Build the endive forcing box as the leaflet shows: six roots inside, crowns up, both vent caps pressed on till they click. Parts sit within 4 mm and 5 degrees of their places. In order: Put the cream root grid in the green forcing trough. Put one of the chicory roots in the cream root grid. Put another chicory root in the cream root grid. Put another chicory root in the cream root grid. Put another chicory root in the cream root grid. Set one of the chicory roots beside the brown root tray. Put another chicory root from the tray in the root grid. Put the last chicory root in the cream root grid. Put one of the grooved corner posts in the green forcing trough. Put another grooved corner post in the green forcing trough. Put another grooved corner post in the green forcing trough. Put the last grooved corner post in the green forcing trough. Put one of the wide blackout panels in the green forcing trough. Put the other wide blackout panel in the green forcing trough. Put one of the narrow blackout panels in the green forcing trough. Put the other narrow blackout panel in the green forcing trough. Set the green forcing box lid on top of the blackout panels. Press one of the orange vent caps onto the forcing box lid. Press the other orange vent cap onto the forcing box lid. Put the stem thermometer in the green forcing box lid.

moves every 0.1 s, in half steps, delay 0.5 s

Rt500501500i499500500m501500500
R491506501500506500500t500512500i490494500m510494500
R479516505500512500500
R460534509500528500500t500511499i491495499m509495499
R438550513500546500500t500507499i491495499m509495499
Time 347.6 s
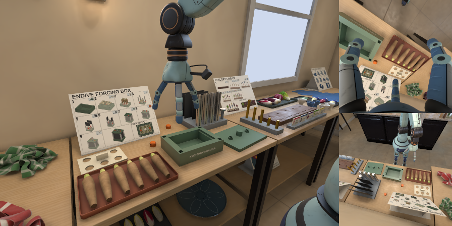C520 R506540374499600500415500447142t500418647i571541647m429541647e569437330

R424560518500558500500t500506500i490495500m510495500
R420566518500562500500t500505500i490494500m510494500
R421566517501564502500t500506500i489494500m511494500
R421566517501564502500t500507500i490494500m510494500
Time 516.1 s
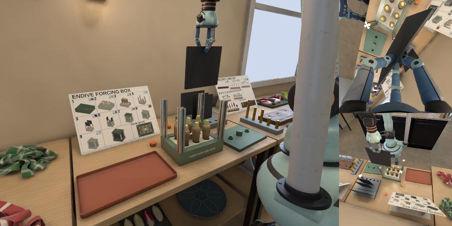C520 R540493448497600507451492587000t500490646i505504646m495504646e594433374

R490536448494500499500
R496530474
R497518492
R499508498
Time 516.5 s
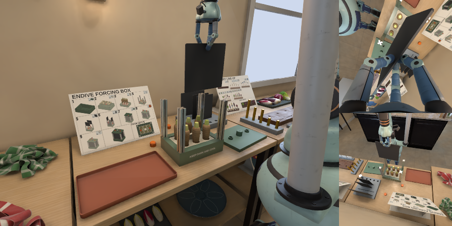C520 R537492422500600503452497588000t500490646i505504646m495504646e604432364

hold
R500500500498500501500
hold
hold
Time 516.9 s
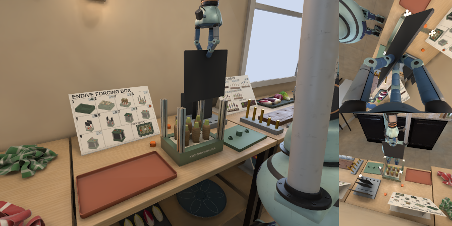C520 R535499412500600501452500588000t500490646i505504646m495504646e606432364

hold
R499500498
R499502498
R499504498500502500500
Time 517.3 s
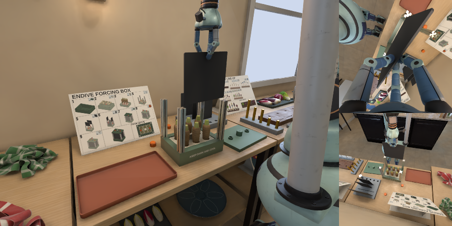C520 R535500412500600500452500588000t500490646i505504646m495504646e606432363

hold
R500502497
hold
hold
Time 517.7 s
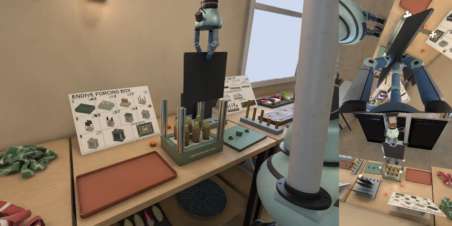C520 R535500412500600500452500588000t500490646i505504646m495504646e606432364

hold
R501500502498500501500
R502504503
R503508505500500503500
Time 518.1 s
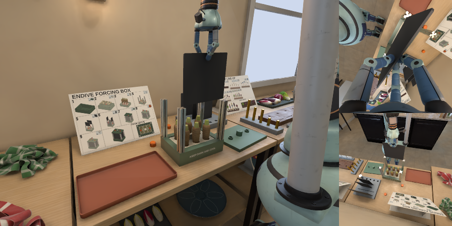C520 R535501412500600500453500588000t500490646i505504646m495504646e606432363

R502508503
R500508500
R500508500
R500506500
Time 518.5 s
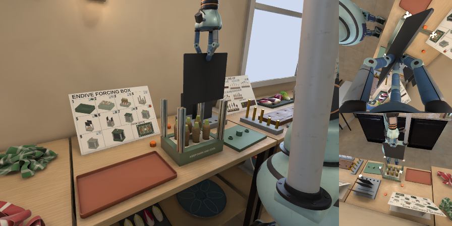C520 R535501412499600499453501588000t500490646i505504646m495504646e606432363

hold
hold
hold
R500514500
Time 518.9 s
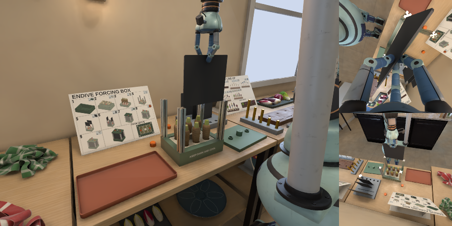C520 R535503412498600499453500588000t500490646i505504646m495504646e607432363

R500532500
R500552500
R502570499
R502578499
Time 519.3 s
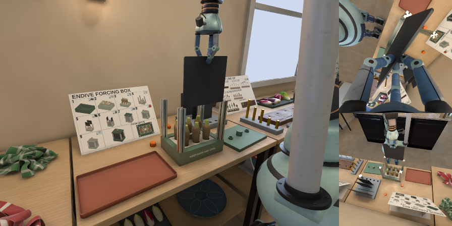C520 R535504412498600499453500588000t500490646i505504646m495504646e607432363

R502578499
R499578498
R499578498
R500578500
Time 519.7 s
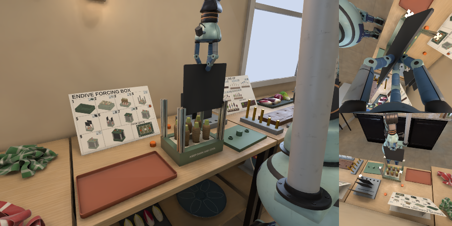C520 R535512412498600499453500588000t500490646i505504646m495504646e606432364

R502576499
R502566499
R502552499
R500532500
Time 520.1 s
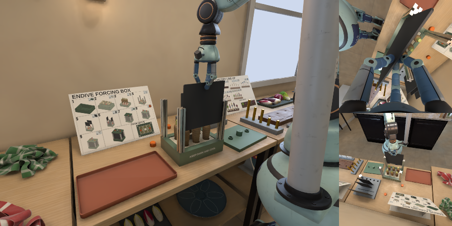C520 R535532412499600499453500588000t500490646i505504646m495504646e600432368

R500516500
hold
R501502502
hold
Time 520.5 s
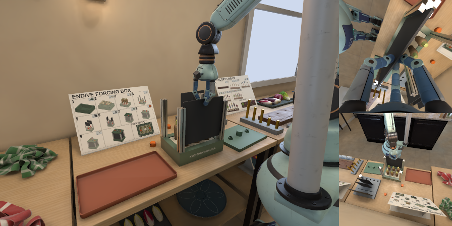C520 R535547412499600499453500588000t500490646i505504646m495504646e594433372

R500500500
Rt500515491i481488485m518489486
Rt500505497i493496496m507496496
Rt500499500i501500500m499500500
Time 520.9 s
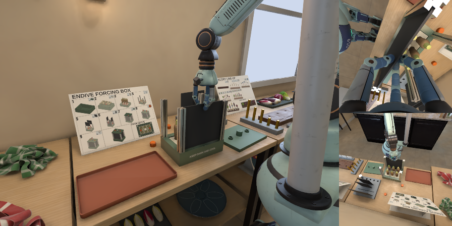C520 R535549412498600499453500588000t500490646i505504646m495504646e592433373

Rt500497500i503502500m497502500
Rt500496500i504502500m496502500
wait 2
Rt500501500i503502500m497502500
R500498500t500499500i505502500m495502500
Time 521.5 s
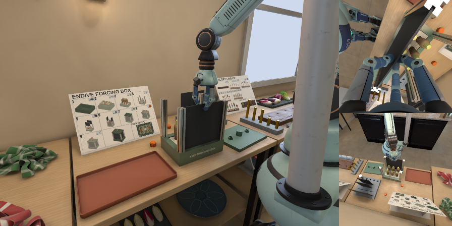C520 R535549412498600499453500588003t500487646i507505647m494505646e592433373

R500484500
R501466502t500495500i506503500m493503500
R501448509500498500500t500495500i505503500
R501438522
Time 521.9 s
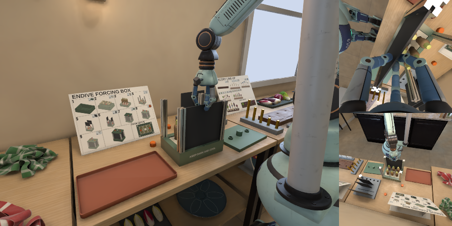C520 R535549412498600499453500588010t500484646i510506646m490507646e592433373

R503444552503500500500
R505458583504500502500
R505476600504500502500
R506490604506500501500
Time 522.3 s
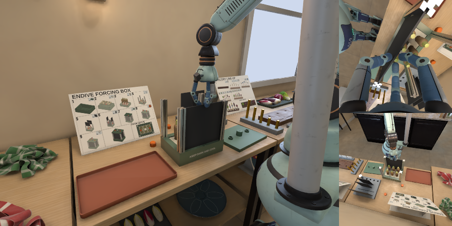C520 R536544412498600499453500588020t500482646i515509646m485509646e594433372

R506500604506498501500
R506506604506498501500
R506510604506500501500
R506512604506500501500
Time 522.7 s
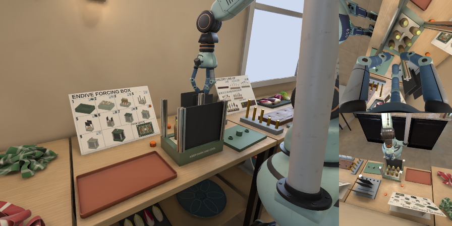C520 R536533429497600501452498588026t500479646i518510646m482510646e594433373

R504514605506498501500
R504514605507498503500
R506514604507500503500
R507514606506500501500
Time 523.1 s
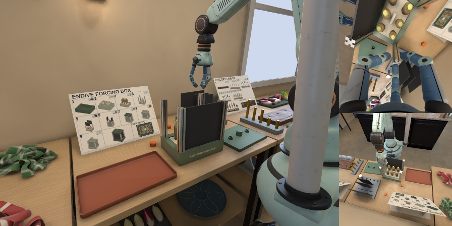C520 R538533451496600504452494587026t500479646i518510646m482510646e587437384

R504512605506500501500
R503512604507500503500
R505514603507498503500
R506516604507498503500
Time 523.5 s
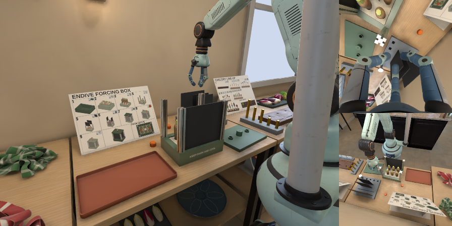C520 R539536475494600507451491587026t500479646i518510646m482510646e581443399

R505520607
R505524603506500501500
R505532600507500503500
R504540591507500503500
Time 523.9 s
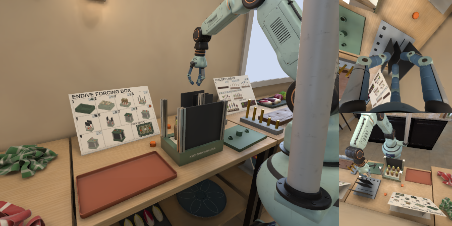C520 R540538498493599510450488586026t500479646i518510646m482510646e578454415

R503546569
R501546546504498502500
R500534524
R500518507504500502500
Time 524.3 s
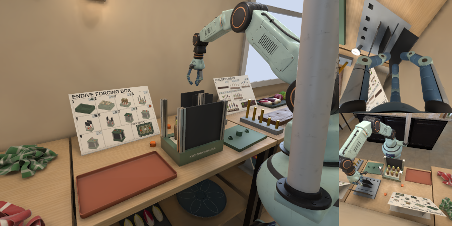C520 R541542518492599513450485585026t500479646i518510646m482510646e576467427

R500508500
hold
hold
hold
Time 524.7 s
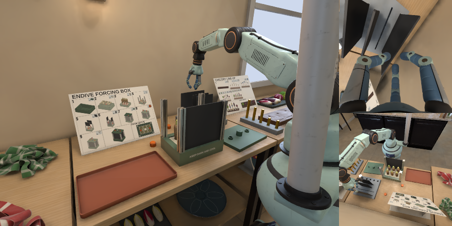C520 R541552532491598515450482585026t500479646i518510646m482510646e575487440

R498512504
R497526510
R495538511
R497540507
R498532501
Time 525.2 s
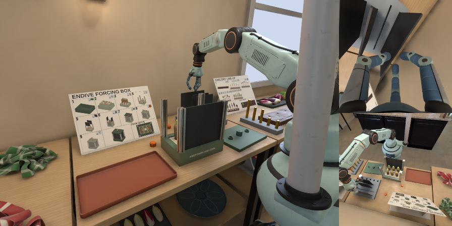C520 R541553532490598516450481585026t500479646i518510646m482510646e575485439

R500516500
R500506500
hold
Rt500504500i496498500m503498500
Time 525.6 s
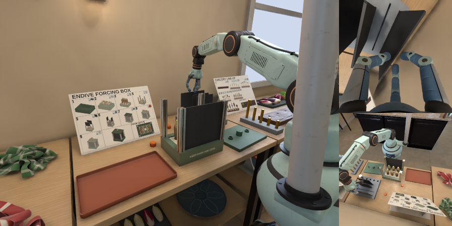C520 R541559533490598516450481585026t500479646i518510646m482510646e575490442

hold
R500500500t500504500
Rt500504500i496498500m503498500
Rt500504500i496498500m503498500
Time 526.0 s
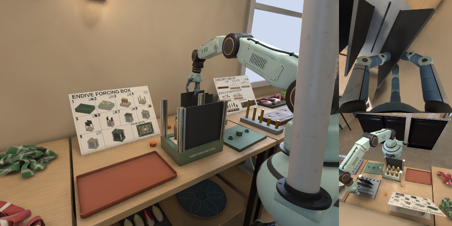C520 R541563533490598516450481585026t500479646i518510646m482510646e574491442

Rt500504500i496498500m503498500
Rt500504500i496497500m504498500
Rt500504500i496497500
Rt500502500i496497500m504498500
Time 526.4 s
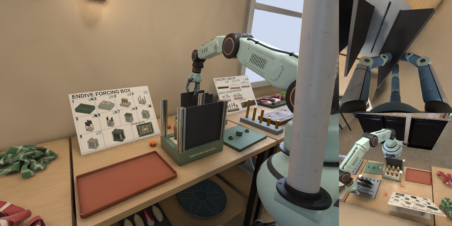C520 R541563533490598516450481585018t500483646i515509646m485509646e574491442

Rt500499500i495497500m504498500
Ri495497500m504497500
Ri495496499m505497500
Ri496497499m505497500
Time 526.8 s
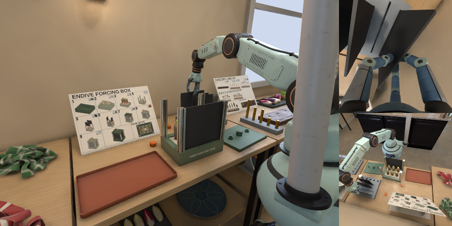C520 R541563533490598516450481585010t500488647i511506647m488507646e574491442

Rt500502499i497498498m502499499
Rt500510495i487492491m511494492
Rt500518491i478487483m520488484
Rt500522487i473484477m525485479
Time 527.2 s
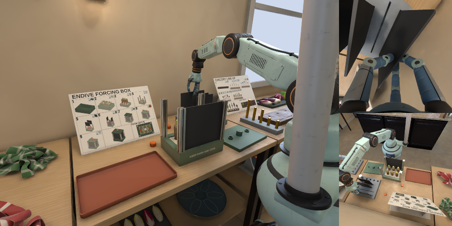C520 R541563533490598516450481585006t500486647i507505648m491505647e574491442

hold
Rm524486480
hold
hold
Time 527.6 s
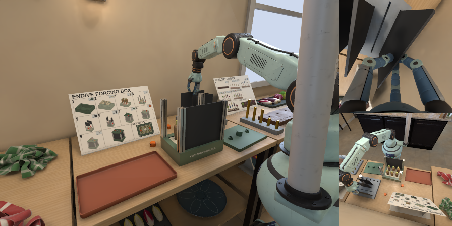C520 R541563533490598516450481585000t500488646i505503647m494504646e574491442

R500482497
R504462495
R507438490503500500500
R508420487
R508412484501500502500
R508414484501500502500
R510412486503500500500
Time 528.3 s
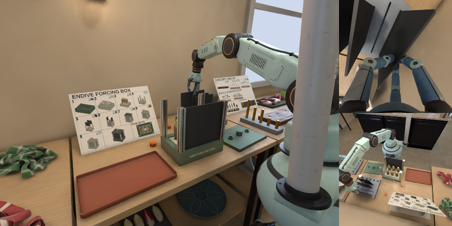C520 R541560533490598516450481585000t500489646i505503646m494504646e575489441

R510412486503500500500
R508412484501500502500
R507416485501500502500
R506416481
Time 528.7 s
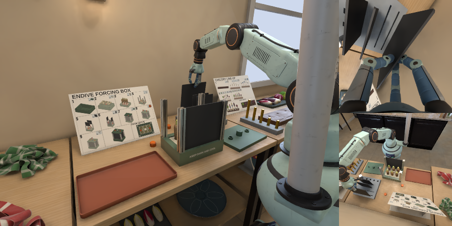C520 R543543530489598518450479584000t500489646i505503646m494503646e577478436

R503420473
R491426453496502498500
R479436429493502497500
R472450412492500496500
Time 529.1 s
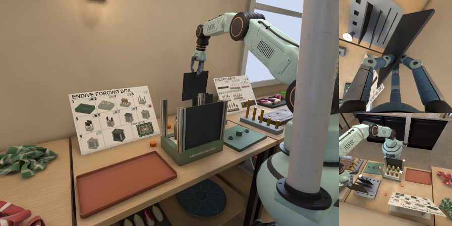C520 R544524527488597520450477584000t500489646i505503646m494503646e579472432

R469458404494500495500
R465466402492502496500
R463472404492502496500
R463476404492500496500
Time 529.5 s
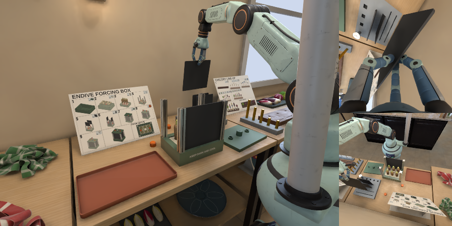C520 R544508519489598519451478584000t500489646i505503646m494503646e578464425

R463476401492500496500
R463476401492502496500
R462476402492502496500
R462480402490500497500
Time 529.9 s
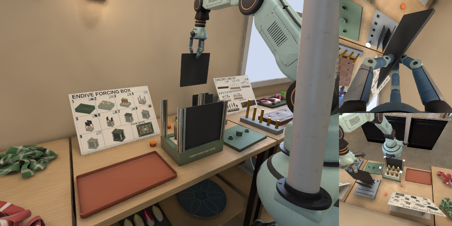C520 R537499498492599514451484586000t500489646i505503646m494503646e578451410

R462486402490500497500
R463498404492502496500
R464512405492502496500
R472526427493500497500
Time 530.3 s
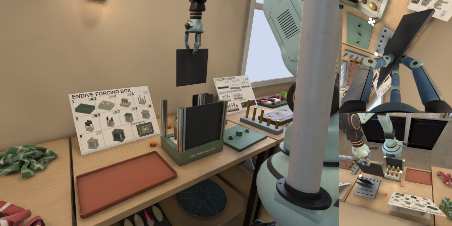C520 R529494476496599509451490587000t500489646i505503646m494503646e579443397

R482534451493500497500
R490530475494500499500
R496520491
R499510498
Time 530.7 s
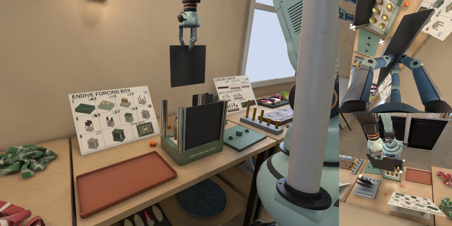C520 R521493454499600504452496588000t500489646i505503646m494503646e580439387

Ri474485479
hold
hold
R500500500
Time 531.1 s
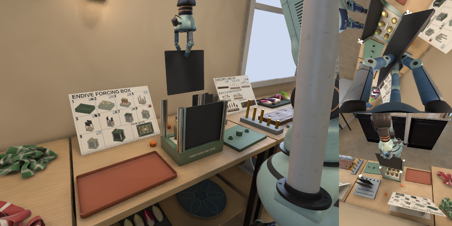C520 R517499445500600500452500588000t500489646i505503646m494503646e580438385

R500500500501500502500
R500502500505500504500
R500502500506500505500
R499502498505500504500
